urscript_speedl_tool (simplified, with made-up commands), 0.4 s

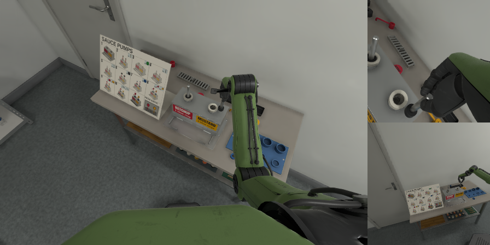R 172 603 473, 0 100 1, 8 -1 100, 6, tips 15 36 124, 24 56 125, 6 58 125, -10 43 56. Base. Camera 865, 0 87 50, 100 0 0

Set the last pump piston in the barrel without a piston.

speedl(in_tool([0.064, 0.040, 0.016, 0.02, -0.01, -0.19]), a=5)
rq_move(255)
set_thumb([0.000, -0.008, 0.002])
set_index([0.000, 0.003, 0.001])
set_middle([0.001, 0.006, 0.003])
set_ring([0.000, -0.003, 0.005])
set_base([0.000, 0.000, 0.000])
